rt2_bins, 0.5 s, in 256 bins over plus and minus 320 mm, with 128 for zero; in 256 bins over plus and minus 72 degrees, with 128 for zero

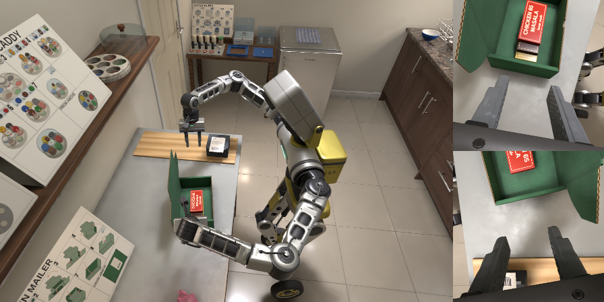R 486 -158 255, 1 23 -97, 100 -1 0, 44. L 492 227 225, -1 -62 -78, -100 1 0, 44. Base. Camera 416 799 1156, -6 -70 -71, -100 9 0

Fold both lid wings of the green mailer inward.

0 142 128 129 128 128 128 153 142 128 128 128 128 128 153 128 128 128
